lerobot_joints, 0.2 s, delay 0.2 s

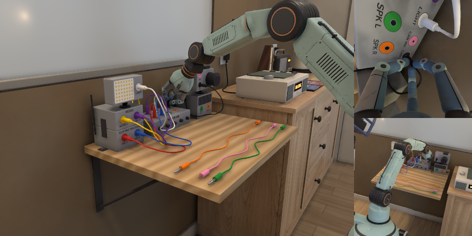R joints 13 27 72 13 26 -15, 746 -144 94, 66 -8 -75, 74 -7 66, 8, tips 0 -18 147, 9 3 143, -9 3 143. Torso joints 22. Base. Camera 17 776 348, 58 -77 -28, -80 -60 0
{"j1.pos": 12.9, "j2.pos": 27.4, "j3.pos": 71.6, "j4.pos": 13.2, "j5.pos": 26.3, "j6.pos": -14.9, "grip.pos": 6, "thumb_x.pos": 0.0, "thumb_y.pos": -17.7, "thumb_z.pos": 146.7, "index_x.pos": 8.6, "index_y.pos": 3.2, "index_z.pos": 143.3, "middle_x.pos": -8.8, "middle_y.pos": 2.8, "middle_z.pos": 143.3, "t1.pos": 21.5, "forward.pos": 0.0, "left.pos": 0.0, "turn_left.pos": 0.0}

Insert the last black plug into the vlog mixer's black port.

{"j1.pos": 12.8, "j2.pos": 28.4, "j3.pos": 72.1, "j4.pos": 13.7, "j5.pos": 25.3, "j6.pos": -15.4, "grip.pos": 0, "thumb_x.pos": 0.0, "thumb_y.pos": -17.6, "thumb_z.pos": 146.7, "index_x.pos": -1.3, "index_y.pos": -0.1, "index_z.pos": 138.0, "middle_x.pos": 1.7, "middle_y.pos": -0.8, "middle_z.pos": 137.6, "t1.pos": 21.4, "forward.pos": 0.2, "left.pos": 0.0, "turn_left.pos": 0.0}
